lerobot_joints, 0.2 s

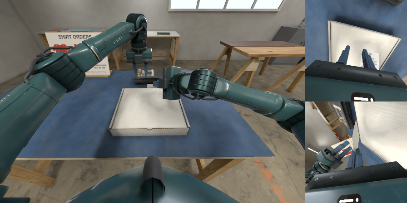R joints 74 40 -70 126 -141 61 -19, 494 -16 185, 71 54 -45, -53 -1 -84, 0. L joints 96 5 -73 48 -98 106 43, 590 59 177, 2 0 -100, 1 -100 0, 38. Torso joints 290. Base. Head 0 42. Camera 113 0 424, 74 0 -67, 0 -100 0
{"right_j1.pos": 74.2, "right_j2.pos": 40.2, "right_j3.pos": -70.0, "right_j4.pos": 125.8, "right_j5.pos": -141.0, "right_j6.pos": 60.8, "right_j7.pos": -19.2, "right_grip.pos": 0, "left_j1.pos": 95.8, "left_j2.pos": 5.1, "left_j3.pos": -73.3, "left_j4.pos": 47.5, "left_j5.pos": -98.3, "left_j6.pos": 105.5, "left_j7.pos": 42.7, "left_grip.pos": 34, "t1.pos": 289.8, "forward.pos": 0.0, "left.pos": 0.0, "turn_left.pos": 0.0, "pan.pos": 0.0, "tilt.pos": 42.0}

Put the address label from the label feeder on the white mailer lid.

{"right_j1.pos": 73.4, "right_j2.pos": 36.8, "right_j3.pos": -70.8, "right_j4.pos": 127.5, "right_j5.pos": -144.6, "right_j6.pos": 64.4, "right_j7.pos": -16.1, "right_grip.pos": 1, "left_j1.pos": 95.6, "left_j2.pos": 4.6, "left_j3.pos": -73.2, "left_j4.pos": 47.5, "left_j5.pos": -97.8, "left_j6.pos": 106.1, "left_j7.pos": 43.3, "left_grip.pos": 32, "t1.pos": 289.8, "forward.pos": -0.1, "left.pos": 0.0, "turn_left.pos": 0.0, "pan.pos": 0.0, "tilt.pos": 42.1}
